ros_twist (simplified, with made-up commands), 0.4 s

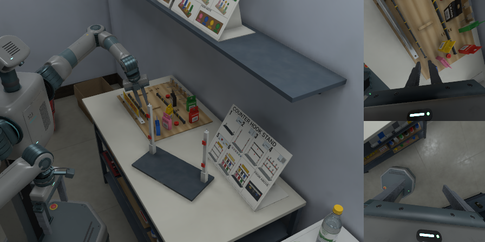R 353 -408 1014, 0 0 -100, 0 -100 0, 128. L 475 434 912, 20 9 -97, 95 24 22, 25. Base. Camera 876 -1140 1999, -10 80 -60, 99 12 0

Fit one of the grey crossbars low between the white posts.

right_twist: {linear: {x: 0.000, y: 0.001, z: 0.000}, angular: {x: 0.00, y: 0.00, z: 0.00}}
right_gripper: {position: 0.128}
left_twist: {linear: {x: -0.041, y: 0.182, z: -0.103}, angular: {x: -0.49, y: 0.14, z: 0.49}}
left_gripper: {position: 0.018}
cmd_vel: {linear: {x: 0.000, y: 0.000}, angular: {z: 0.000}}
